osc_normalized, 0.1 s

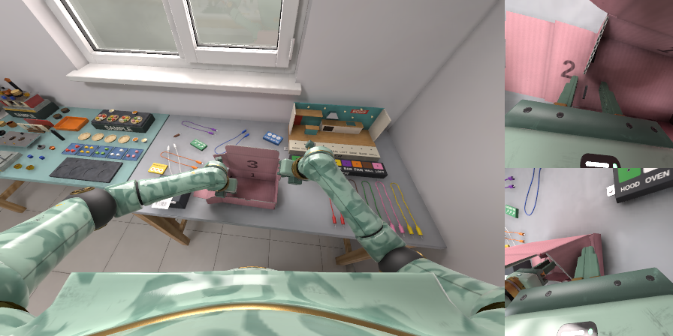R 461 -115 123, 42 28 -86, -3 -95 -32, 0. L 447 108 17, 26 -5 -96, -13 -99 1, 40. Base. Head 0 54. Camera 109 -1 653, 58 0 -81, 0 -100 0

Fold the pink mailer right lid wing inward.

[0.009, 0.073, 0.002, -0.049, -0.006, -0.014, 1.00, 0.000, 0.000, 0.000, 0.000, 0.000, 0.000, 0.27, 0.000, 0.000, 0.000, 0.000, 0.000]
